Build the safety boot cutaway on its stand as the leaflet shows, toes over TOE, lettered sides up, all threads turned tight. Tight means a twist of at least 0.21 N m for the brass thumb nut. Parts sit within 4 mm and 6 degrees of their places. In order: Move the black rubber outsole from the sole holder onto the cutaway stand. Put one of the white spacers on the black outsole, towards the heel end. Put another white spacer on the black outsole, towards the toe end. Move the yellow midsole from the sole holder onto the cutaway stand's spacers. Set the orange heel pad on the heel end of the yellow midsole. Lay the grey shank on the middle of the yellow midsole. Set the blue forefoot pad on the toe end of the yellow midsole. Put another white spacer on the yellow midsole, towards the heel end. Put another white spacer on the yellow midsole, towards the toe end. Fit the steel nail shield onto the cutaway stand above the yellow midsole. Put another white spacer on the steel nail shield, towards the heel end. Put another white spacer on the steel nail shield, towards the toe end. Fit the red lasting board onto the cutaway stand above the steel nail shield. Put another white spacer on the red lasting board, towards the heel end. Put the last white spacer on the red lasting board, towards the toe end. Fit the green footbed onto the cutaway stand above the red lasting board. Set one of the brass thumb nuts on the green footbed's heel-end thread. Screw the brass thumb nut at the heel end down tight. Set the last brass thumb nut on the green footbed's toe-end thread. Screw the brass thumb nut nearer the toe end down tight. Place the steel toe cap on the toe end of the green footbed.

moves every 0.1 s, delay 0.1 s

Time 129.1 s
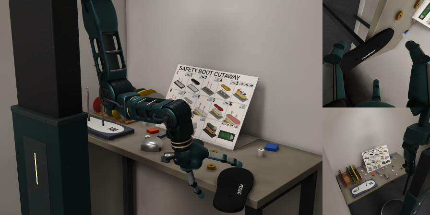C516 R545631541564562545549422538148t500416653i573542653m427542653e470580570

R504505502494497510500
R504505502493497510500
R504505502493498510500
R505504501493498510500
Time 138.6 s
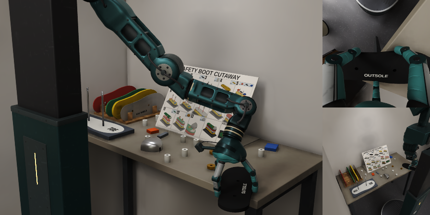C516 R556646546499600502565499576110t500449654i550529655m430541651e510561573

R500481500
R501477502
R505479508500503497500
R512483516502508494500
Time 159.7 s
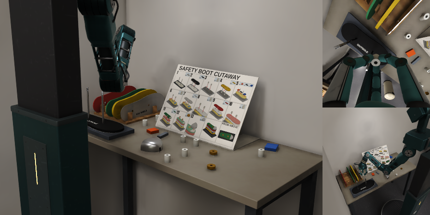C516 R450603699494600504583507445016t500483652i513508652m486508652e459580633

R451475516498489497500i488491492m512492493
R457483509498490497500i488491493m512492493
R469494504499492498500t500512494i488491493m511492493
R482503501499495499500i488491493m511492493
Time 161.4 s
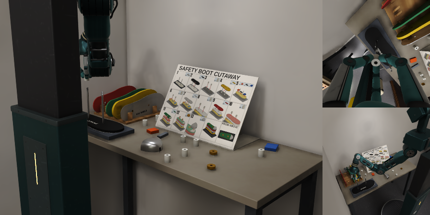C516 R423593708500600500594500465016t500484652i513508652m486508652e447570646

R501517501i488490493m511491493
R501519501i488490493m511491493
R501517501i488490493m511491494
R500514500i489490493m511491494
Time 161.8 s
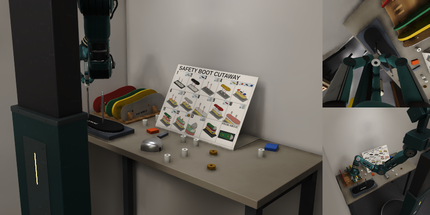C516 R423599708500600500594500465016t500484652i513508652m486508652e447572644

R500509500t500512494i489490493m511491494
Ri489490493m511491494
Ri489490493m511491494
Ri489490493m511491493
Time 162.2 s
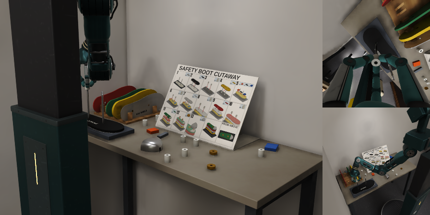C516 R423603708500600500594500465016t500484652i513508652m486508652e447573643

Ri489490493m511491493
R500505500t500510495i491491494m509492495
R500513500500500499500t500508496i493492496m507494497
R499521501499500494500i494493496m505494497
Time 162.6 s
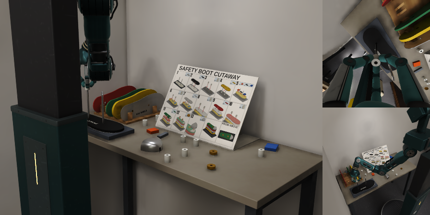C516 R423604708500600500594500465016t500484652i513508652m486508652e447573643

R498526501496500488500t500507497i495494497m505495497
R497527502494500483500i495494497m504495497
R497527502493500481500t500506497i496495497m504495497
R497526502494500482500i496495498m504495498
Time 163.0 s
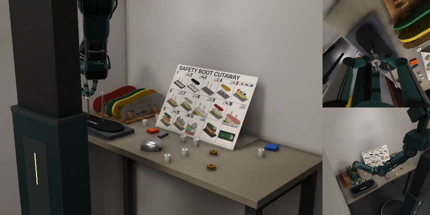C516 R423614708518598493592481465017t500484652i514508653m484509652e443572643

R497524502494500483500t500505498i495495497m505495497
R498522501495500485500t500504499i495495498m506495497
R499519500496500488500t500503499i495495497m506494496
R500520500497500491500t500502500i497497498m506495497
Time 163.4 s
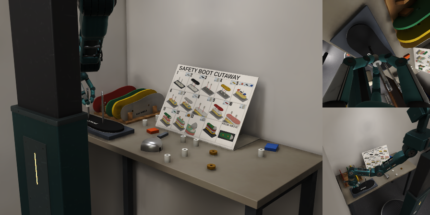C516 R422623709540591485585458468017t500486651i514508653m483510653e436566648

R500520500498500494500i496496498m507494497
R501522499499500496500i495496498m507494497
R501522499t500502499i495497497m507494496
R502519499i495497497m507494496
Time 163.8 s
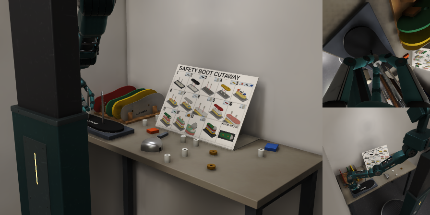C516 R422631709547587483581450469017t500486651i514508653m483510653e432561651

R502514499m507494496
R501509499m507494496
Rt500502500m507494496
Rm508494496
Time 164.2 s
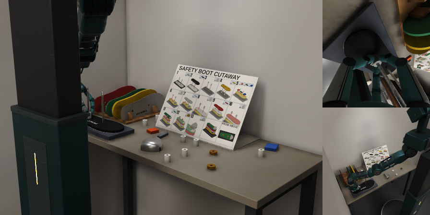C516 R422636709547587483581450469017t500485651i514508653m483510653e431558653

Rm508494496
Ri495498498m508494496
R502500499499500500500t500501500i498499499m504497498
Rt500500499i499500500m500500501
Rt500499500i501500500m499501500
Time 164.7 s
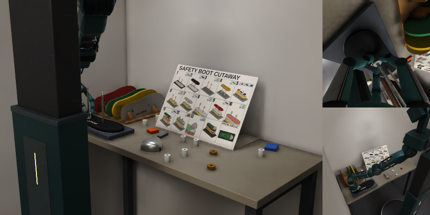C516 R422636709547587483581450469017t500485652i514508653m483510653e431558653

R501500500t500499500i501501500m499501500
Rt500498500i502501500m498501499
Rt500497500i503502500
Rt500490500i509505499m494504499
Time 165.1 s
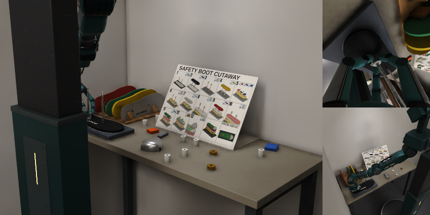C516 R423636709547587483581450469021t500483652i515509653m481511653e431557654

Rt500489501m496503500
Rt500493501i506503500m497502500
Rt500494502
Rt500494502
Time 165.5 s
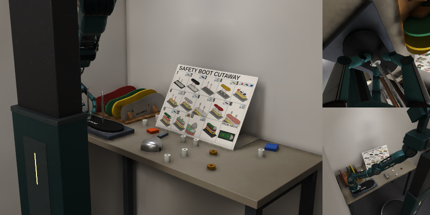C516 R423636709547587483581450469035t500476651i523513652m476514653e431557654

hold
R497496501t500493502
R492486503
R487478504
R486476505t500501500
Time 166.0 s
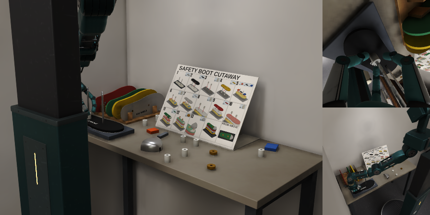C516 R422634709547587482581450469040t500470653i524514653m476514653e430557654

R490482503t500503500
R495490502t500503499
R499497500
hold
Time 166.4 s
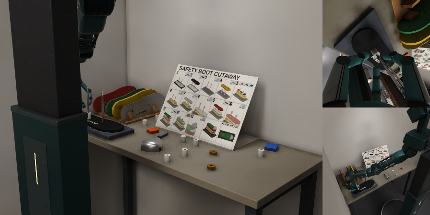C516 R417627710547587483581450469039t500471653i524514653m476514653e428555655

Rt500501500
R500498500
R500493500e500493500
R500485500e500484500
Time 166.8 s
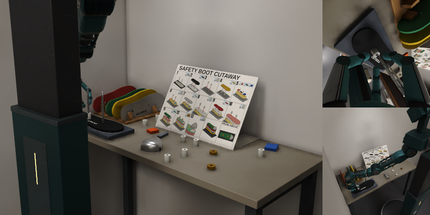C516 R417626710547587483581450469038t500473652i524514653m476514653e428555655

R500477500e500479499
R501472500e501481498
R501474499e501482498
R500478499e500480499
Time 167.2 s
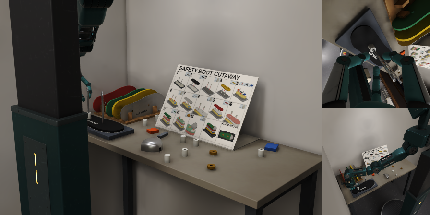C516 R417619711547587483581450469038t500473652i524514653m476514653e428548654

R500481499e500478500
R500479500e500477500
R500478500e500477500
R500478500e500477500
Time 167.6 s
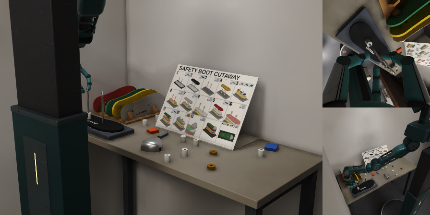C516 R417609710547587483581450469038t500473652i524514653m476514653e428539654

R500480500e500477501
R500485500e500476502
Re500485501
R500498500
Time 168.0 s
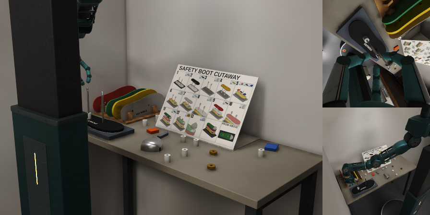C516 R417601710547587483581450469038t500473652i524514653m476514653e428530655

hold
hold
hold
R510499505500496500500
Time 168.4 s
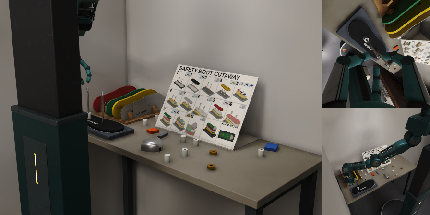C516 R417601710547587483581450469038t500473652i524514653m476514653e428528655

R521498511501492499500
R535497519501488498500
R546497523501484498500
R555497525500480498500
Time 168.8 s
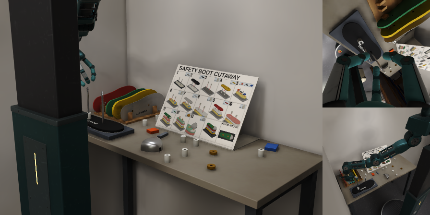C516 R425600715549586488583449477038t500473652i524514653m476514653e431528656

R558498524500476498500
R560500522500473498500
R561503518499471498500
R558507512498470499500
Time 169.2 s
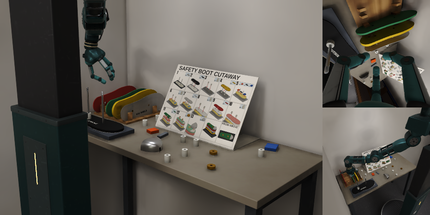C516 R445599724553585502585447500038t500473652i524514653m476514653e443528659

R553510507497468500500
R546514500496468501500
R540517494496468502500
R536520487495467503500
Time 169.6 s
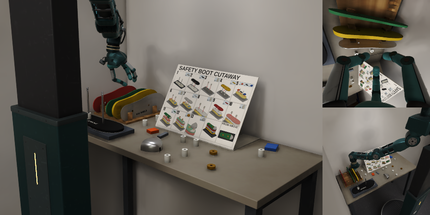C516 R470603729546585523575448542038t500473652i524514653m476514653e455531658

R533523481495466504500
R531525473494465505500
R529527465493464506500
R528528457493464507500
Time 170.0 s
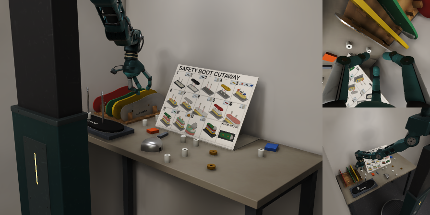C516 R484613722527590535549456575038t500473652i524514653m476514653e466538651

R528527451493465507500
R528524446493469506500
R528520445493472505500
R529516444493475504500
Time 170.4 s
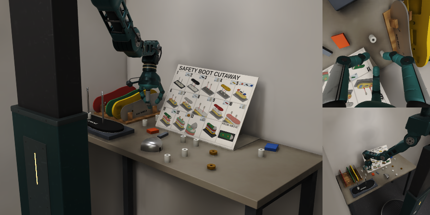C516 R493622705504594534516466593038t500473652i524514653m476514653e474547640

R531513446493478502500
R533510446493481500500
R535507447493484499500
R537505448493487498500
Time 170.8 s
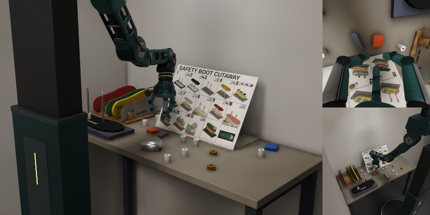C516 R507629679488597522482476596038t500473652i524514653m476514653e478554628

R539503450493489496500
R541502451492491494500
R542502454492492493500
R540503458493494493500
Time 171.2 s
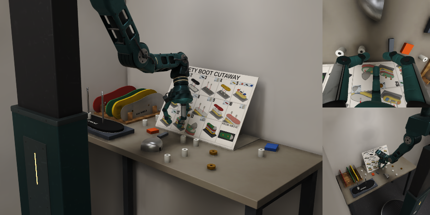C516 R523631658490599510466487593038t500473652i524514653m476514653e481557619

R536504465494496493500
R526507477495498494500
R516509488497499496500
R508507495
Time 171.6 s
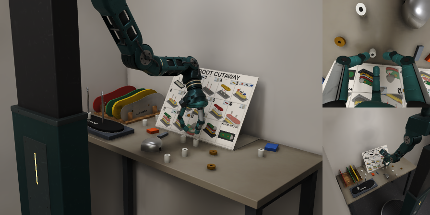C516 R538633643498600501459498591038t500473652i524514653m476514653e485557615

R503503498
R501501500500500499500
hold
hold
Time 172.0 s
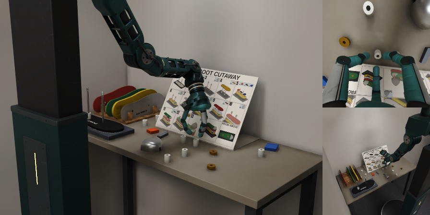C516 R540635642500600500459500591038t500473652i524514653m476514653e486557616

hold
hold
R499506503
R498512505
R498516504
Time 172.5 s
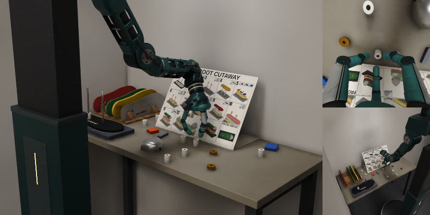C516 R540636642500600500459500591038t500473652i524514653m476514653e486556616

R499516502
R500515500
R500511500
R500506500
